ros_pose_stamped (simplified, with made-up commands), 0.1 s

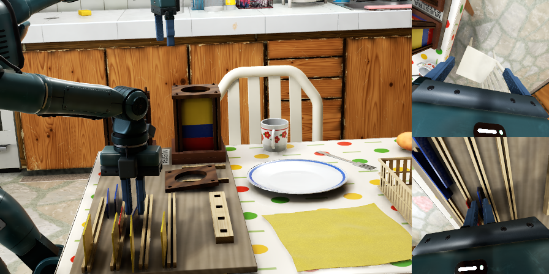R 421 -312 48, 0 0 -100, 99 -14 0, 13. L 487 371 278, 1 0 -100, -26 97 0, 110. Base. Camera 515 -1469 532, 4 96 -29, 100 -5 -3
right_pose: {position: {x: 0.4213, y: -0.3119, z: 0.0479}, orientation: {x: 0.753, y: 0.658, z: -0.001, w: 0.000}}
right_gripper: {position: 0.0127}
left_pose: {position: {x: 0.4866, y: 0.3710, z: 0.2785}, orientation: {x: -0.132, y: 0.991, z: 0.000, w: 0.004}}
left_gripper: {position: 0.1100}
base: {forward: 0.0000, left: 0.0000, turn_left: 0.000}

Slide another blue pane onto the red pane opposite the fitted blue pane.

right_pose: {position: {x: 0.4213, y: -0.3119, z: 0.0469}, orientation: {x: 0.753, y: 0.658, z: -0.001, w: 0.000}}
right_gripper: {position: 0.0005}
base: {forward: 0.0001, left: 0.0000, turn_left: 0.000}
